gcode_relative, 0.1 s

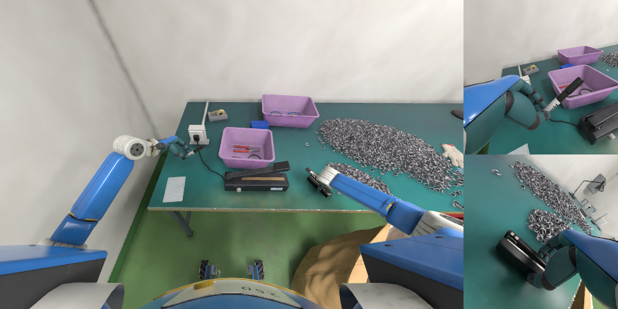R 539 -482 20, 0 0 -100, 47 -88 0, 31, tips 15 22 124, 21 68 125, 4 69 125. L 572 193 253, 0 -57 -82, -100 0 0, 6, tips 16 -37 123, 20 -58 124, 4 -58 124. Base. Head 0 49. Camera 132 -1 753, 66 0 -75, 0 -100 0

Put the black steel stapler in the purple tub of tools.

T1 G91 G1 X0.0 Y0.0 Z0.0 A0.0 B0.0 C0.0 S16.5
T2 G91 G1 X0.0 Y0.0 Z0.0 A0.0 B0.0 C0.0 S0.0
